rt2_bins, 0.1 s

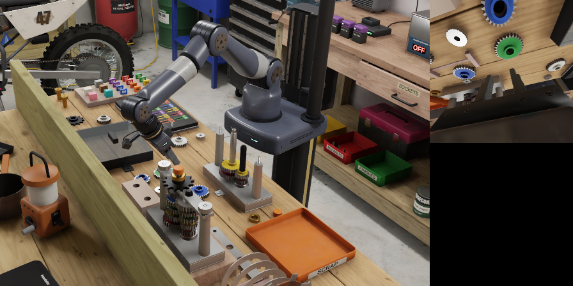R 561 107 75, -50 8 -86, -15 -99 0, 39. Base. Camera 1458 1287 959, -59 -65 -49, -75 66 3

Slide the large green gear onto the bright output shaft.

0 130 120 124 128 128 128 165 128 128 128
